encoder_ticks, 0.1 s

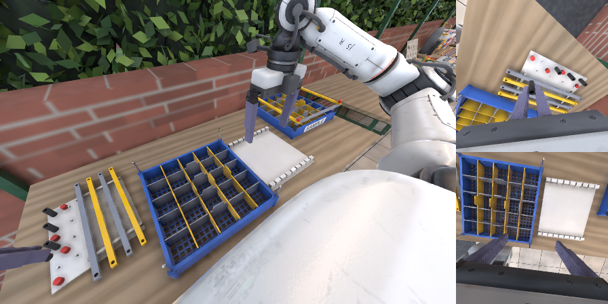R joints 94 77 -67 116 -76 114 47, 350 -370 295, 0 1 -100, -8 -100 -1, 128. L joints 97 64 -102 111 93 -63 -6, 477 241 147, 21 -27 -94, 79 61 0, 17. Torso joints 388. Base. Head -38 44. Camera 134 -51 561, 56 -45 -70, -62 -78 0
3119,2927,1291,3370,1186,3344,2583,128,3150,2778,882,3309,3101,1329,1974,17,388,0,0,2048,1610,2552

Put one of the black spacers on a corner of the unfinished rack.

3115,2924,1299,3367,1186,3348,2584,128,3181,2735,879,3382,3129,1319,1956,0,386,0,0,2048,1610,2551
